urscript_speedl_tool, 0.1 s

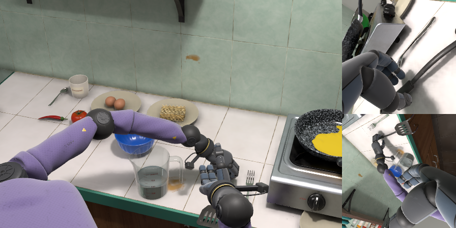R 75 793 936, -14 -35 92, -23 92 32, 83, tips 17 -11 104, 26 92 107, 7 92 107. L 144 1149 1279, 13 96 23, -97 7 23, 28, tips 17 -18 106, 26 -62 106, 7 -62 106. Camera 1181, -2 57 82, 100 3 0

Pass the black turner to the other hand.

speedl(in_tool([0.000, 0.000, 0.000, 0.00, 0.00, 0.00]), a=5) # right
rq_move(0) # right
set_thumb([0.000, 0.000, 0.000]) # right
set_index([0.000, 0.000, 0.000]) # right
set_middle([0.000, 0.000, 0.000]) # right
speedl(in_tool([0.010, 0.001, 0.025, 0.00, 0.00, 0.00]), a=5) # left
rq_move(167) # left
set_thumb([0.000, 0.000, 0.000]) # left
set_index([0.000, 0.000, 0.000]) # left
set_middle([0.000, 0.000, 0.000]) # left
